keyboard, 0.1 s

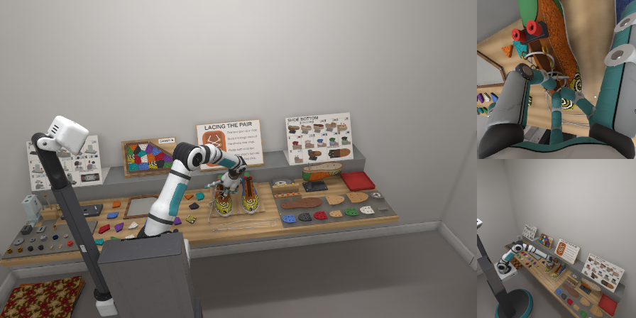R -126 1082 1413, -34 89 31, 37 43 -82, 14, tips 0 -15 132, 113 -37 129, 9 12 132, -9 12 132, -113 -37 129. Base. Camera 1203, -3 53 85, 100 5 0

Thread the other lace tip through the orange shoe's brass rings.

> d4 f1 w1 i2 q3 j4 x1
